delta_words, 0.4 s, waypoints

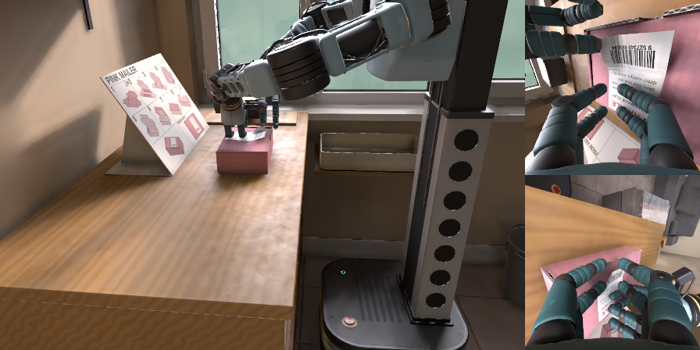R 10 344 1133, -3 67 -75, -3 -75 -67, 14, tips 19 -15 131, 19 15 131, -19 16 131, -19 -17 131. L -80 355 1116, 5 74 67, -7 67 -74, 13, tips 19 14 131, 19 -15 131, -19 -15 131, -19 13 131. Base. Camera 1181, -1 41 91, 100 3 0

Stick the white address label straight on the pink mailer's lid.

R right 1 up 1 away 20 tipaway 0 close 1t500501500i500500500m500500500r500502500 L down 7 tipright 1 open 13t500513503i500500500m500500500r500516503 B500500500
